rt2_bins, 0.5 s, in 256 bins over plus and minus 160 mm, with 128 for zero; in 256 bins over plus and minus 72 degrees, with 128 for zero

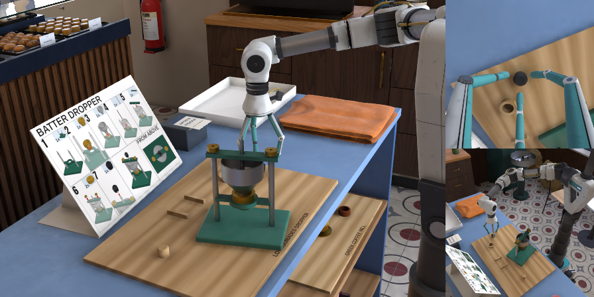R 595 -229 51, 0 0 -100, -74 67 0, 51, tips 0 -32 199, 28 16 199, -28 16 199. Base. Camera -232 905 765, 58 -69 -43, -78 -63 -5

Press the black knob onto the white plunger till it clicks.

0 127 128 122 128 128 128 182 128 129 128 126 127 128 129 127 128 128 128 128
